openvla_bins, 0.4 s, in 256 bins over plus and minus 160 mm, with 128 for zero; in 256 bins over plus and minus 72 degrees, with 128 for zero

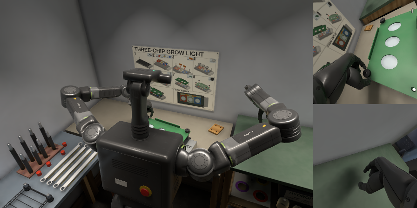R 589 91 1154, 7 84 54, 99 -11 4, 20, tips 15 22 124, 15 72 126, 6 43 74, -10 40 66, -21 39 60. L -60 78 1357, 7 84 54, -98 16 -12, 19, tips 15 -23 124, 15 -71 126, 7 -43 73, -10 -41 64, -21 -39 58. Base. Camera 896, -7 -84 -54

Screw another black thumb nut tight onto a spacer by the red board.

128 128 128 128 128 128 53 128 128 128 128 128 128 128 128 128 128 128 128 128 128 128 128 128 128 124 84 100 50 128 128 128 128 128 128 128 128 128 128 129 129 128 128 129 128 128 128
